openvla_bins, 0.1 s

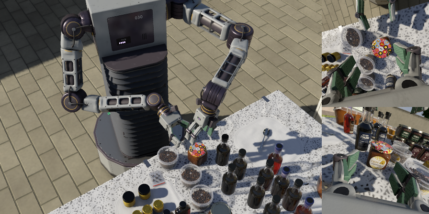R 112 140 1718, 60 71 -37, -79 46 -39, 82. L 157 115 1575, -18 71 68, 78 -32 54, 88. Camera 1419, -4 -67 -74

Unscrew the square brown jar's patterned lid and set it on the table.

128 128 128 128 128 128 186 131 133 131 131 137 121 200
